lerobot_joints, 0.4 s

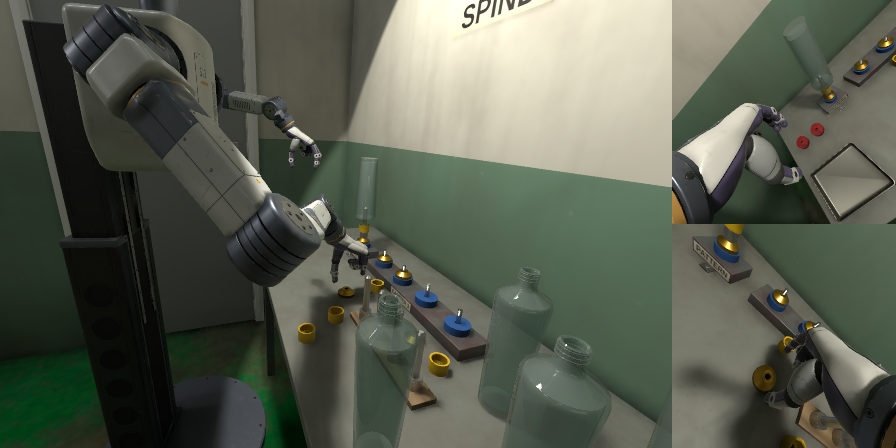R joints 43 27 -84 103 11 -64 66, 469 -1 781, 2 1 -100, 94 35 2, 50, tips 15 2 125, 15 91 125, 6 44 74, -10 40 66, -21 39 60. L joints 78 113 -86 137 69 -49 32, 360 420 1032, 0 0 -100, -100 0 0, 70, tips 15 -4 124, 23 -89 125, 7 -90 125, -10 -40 66, -21 -39 59. Torso joints 749. Base. Camera 304 -748 1166, 15 94 -30, 99 -15 4
{"right_j1.pos": 42.9, "right_j2.pos": 26.5, "right_j3.pos": -84.1, "right_j4.pos": 102.8, "right_j5.pos": 10.9, "right_j6.pos": -64.5, "right_j7.pos": 65.8, "right_grip.pos": 52, "right_thumb_x.pos": 15.2, "right_thumb_y.pos": 2.4, "right_thumb_z.pos": 124.5, "right_index_x.pos": 14.7, "right_index_y.pos": 91.4, "right_index_z.pos": 125.3, "right_middle_x.pos": 6.2, "right_middle_y.pos": 43.8, "right_middle_z.pos": 73.8, "right_ring_x.pos": -10.0, "right_ring_y.pos": 40.1, "right_ring_z.pos": 66.0, "right_little_x.pos": -21.1, "right_little_y.pos": 39.4, "right_little_z.pos": 59.6, "left_j1.pos": 78.2, "left_j2.pos": 113.1, "left_j3.pos": -86.3, "left_j4.pos": 136.7, "left_j5.pos": 69.0, "left_j6.pos": -48.6, "left_j7.pos": 32.2, "left_grip.pos": 73, "left_thumb_x.pos": 14.8, "left_thumb_y.pos": -4.1, "left_thumb_z.pos": 124.2, "left_index_x.pos": 23.4, "left_index_y.pos": -89.2, "left_index_z.pos": 125.5, "left_middle_x.pos": 6.6, "left_middle_y.pos": -89.7, "left_middle_z.pos": 125.3, "left_ring_x.pos": -9.8, "left_ring_y.pos": -40.1, "left_ring_z.pos": 65.8, "left_little_x.pos": -21.2, "left_little_y.pos": -38.8, "left_little_z.pos": 59.4, "t1.pos": 748.7, "forward.pos": 0.0, "left.pos": 0.0, "turn_left.pos": 0.0}

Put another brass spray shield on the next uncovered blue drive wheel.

{"right_j1.pos": 40.2, "right_j2.pos": 26.0, "right_j3.pos": -85.0, "right_j4.pos": 99.5, "right_j5.pos": 8.0, "right_j6.pos": -60.6, "right_j7.pos": 66.1, "right_grip.pos": 53, "right_thumb_x.pos": 15.2, "right_thumb_y.pos": 2.4, "right_thumb_z.pos": 124.5, "right_index_x.pos": 14.7, "right_index_y.pos": 91.4, "right_index_z.pos": 125.3, "right_middle_x.pos": 6.3, "right_middle_y.pos": 43.8, "right_middle_z.pos": 74.0, "right_ring_x.pos": -10.0, "right_ring_y.pos": 40.1, "right_ring_z.pos": 65.4, "right_little_x.pos": -21.6, "right_little_y.pos": 39.3, "right_little_z.pos": 59.0, "left_j1.pos": 78.2, "left_j2.pos": 113.1, "left_j3.pos": -86.3, "left_j4.pos": 136.8, "left_j5.pos": 69.0, "left_j6.pos": -48.6, "left_j7.pos": 32.3, "left_grip.pos": 73, "left_thumb_x.pos": 14.8, "left_thumb_y.pos": -3.9, "left_thumb_z.pos": 125.0, "left_index_x.pos": 23.4, "left_index_y.pos": -89.0, "left_index_z.pos": 125.5, "left_middle_x.pos": 6.6, "left_middle_y.pos": -90.2, "left_middle_z.pos": 125.7, "left_ring_x.pos": -9.8, "left_ring_y.pos": -40.0, "left_ring_z.pos": 65.8, "left_little_x.pos": -21.1, "left_little_y.pos": -38.8, "left_little_z.pos": 59.2, "t1.pos": 748.7, "forward.pos": 0.1, "left.pos": 0.0, "turn_left.pos": 0.0}
